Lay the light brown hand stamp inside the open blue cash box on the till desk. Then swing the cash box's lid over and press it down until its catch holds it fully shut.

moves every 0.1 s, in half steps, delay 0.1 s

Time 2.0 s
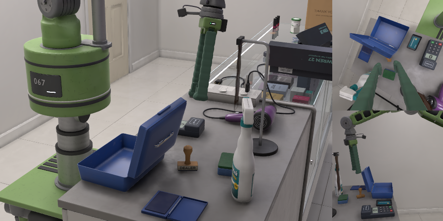C522 R523622579485596478486520597050e463521658

hold
hold
hold
hold
R506524490505508504500
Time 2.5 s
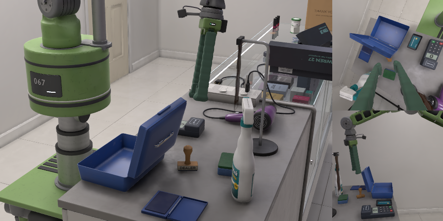C522 R523622578486596477486521597050e463521658

R511550483508516507500
R505576479507514505500
R493582481504508503500
R484582486
R485586483
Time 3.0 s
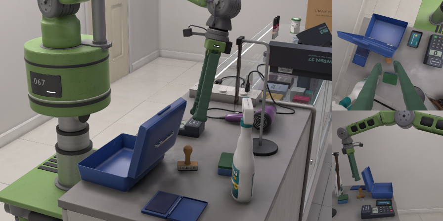C522 R523638574480597484495515599050e468540651

R485586483
R484578486
R487564488
R491552491
R493536495
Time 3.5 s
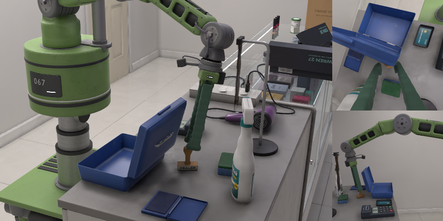C522 R519659571480597484495515599050e468549647

R495520496
R499508498
hold
hold
hold
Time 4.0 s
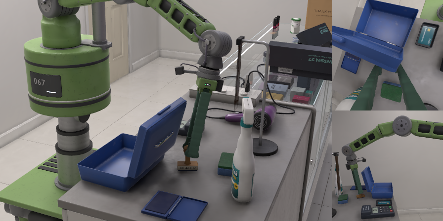C522 R518663570480597484495516599050e468551646

R500500500500500500469
hold
hold
hold
hold
hold
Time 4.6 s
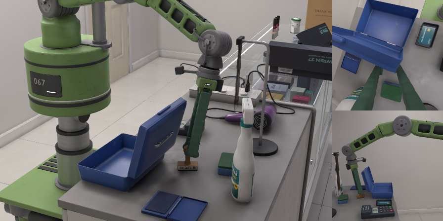C522 R518663570480597484495516599038e468551646

hold
hold
hold
hold
R511482508502500499500
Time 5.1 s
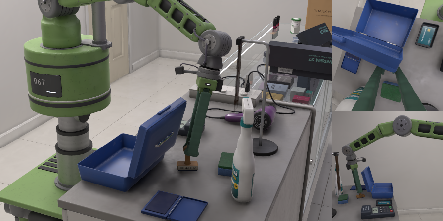C522 R518663570480597484495516599026e468551646

R523462522505500497500
R539454550512500496500
R544460574516498496500
R521464581519494493500
R493460578519488488500
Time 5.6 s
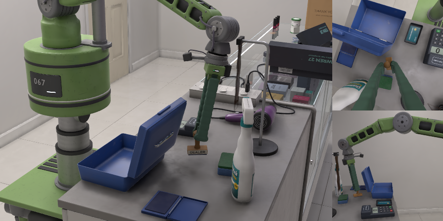C522 R526654582483598492494508600026e470547650

R466456569519484484500
R443456556517480480500
R426454544516476478500
R405452530519470475500
R393456514519466472500
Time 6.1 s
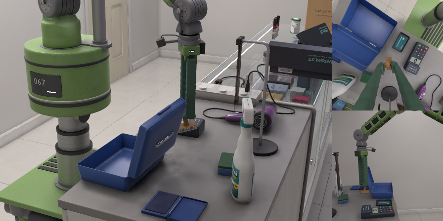C522 R513642598502600503475497597026e455515656

R390468487519462468500
R391478463520460465500
R396494441522460464500
R408510426521462467500
R425524424519466470500
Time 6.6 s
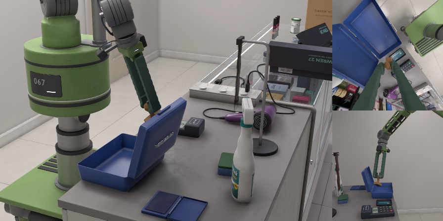C522 R485635591529592526441495581026e429505646

R440532432514472475500
R458534449511482481500
R475532468505490488500
R490526485501494493500
R497518495
